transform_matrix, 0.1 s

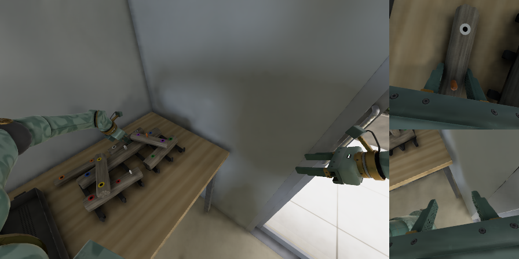R 521 -217 193, 34 61 -71, 87 -49 0, 66. L 529 561 20, 34 -8 -94, -21 -98 0, 39. Base. Head 20 41. Camera 147 28 577, 71 25 -66, 34 -94 0
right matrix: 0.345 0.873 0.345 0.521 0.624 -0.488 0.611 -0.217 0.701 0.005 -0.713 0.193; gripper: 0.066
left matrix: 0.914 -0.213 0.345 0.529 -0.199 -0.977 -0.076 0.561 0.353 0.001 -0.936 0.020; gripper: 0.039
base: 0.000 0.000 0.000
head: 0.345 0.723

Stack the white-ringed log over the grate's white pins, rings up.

right matrix: 0.345 0.873 0.345 0.521 0.624 -0.488 0.611 -0.217 0.701 0.004 -0.713 0.193
left matrix: 0.915 -0.212 0.343 0.530 -0.198 -0.977 -0.076 0.561 0.351 0.002 -0.936 0.028; gripper: 0.029
head: 0.342 0.723
